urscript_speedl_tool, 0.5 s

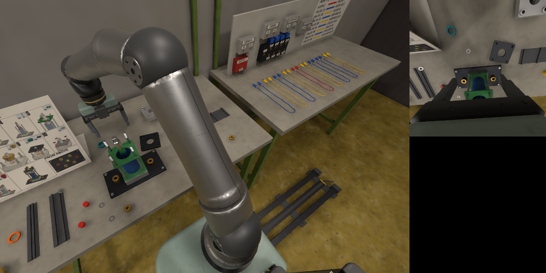R -343 498 440, 7 99 -11, 84 0 54, 97. Base. Camera 679, 0 78 63, 100 0 0

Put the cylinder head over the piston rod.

speedl(in_tool([0.202, 0.120, 0.035, 0.00, 0.56, -0.02]), a=5)
rq_move(14)
set_base([0.000, 0.000, 0.000])
